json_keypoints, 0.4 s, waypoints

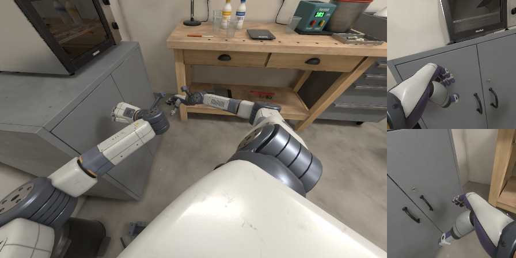R 625 -412 642, 36 69 -62, 89 -46 0, 96, tips 15 -12 123, 21 106 124, 4 107 125, -13 107 121, -28 103 103. L 592 -173 783, 66 -11 -74, -67 -52 -52, 30, tips 15 -24 124, 21 -69 126, 4 -69 125, -12 -70 122, -27 -72 109. Base. Camera 102 -57 1174, 43 -48 -77, -74 -67 0
{"right": {"points": [581.6, -495.0, 717.2, 573.7, -385.3, 642.0, 676.6, -438.8, 642.5], "thumb": [14.9, -12.3, 122.9], "index": [20.8, 105.8, 124.2], "middle": [3.6, 106.6, 125.3], "ring": [-12.6, 107.0, 121.5], "little": [-27.8, 103.1, 102.9]}, "left": {"points": [512.2, -159.2, 871.7, 574.7, -185.8, 769.7, 608.5, -159.7, 795.8], "thumb": [14.9, -24.1, 124.3], "index": [20.9, -69.2, 125.7], "middle": [3.8, -69.2, 125.3], "ring": [-12.4, -69.9, 121.6], "little": [-27.5, -72.2, 109.3]}, "base": [0.0, 0.0, 0.000]}

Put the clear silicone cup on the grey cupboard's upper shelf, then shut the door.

{"done": true}
